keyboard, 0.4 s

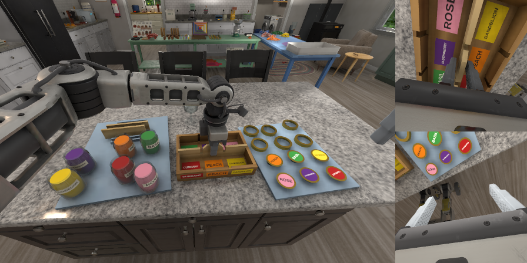R 375 178 178, 0 100 0, 99 0 -16, 110. L 51 380 338, 0 100 0, 10 0 -99, 21. Base. Head 9 42. Camera 426, 0 67 75, 100 0 0

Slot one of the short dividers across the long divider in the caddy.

L> a5 r29 w3
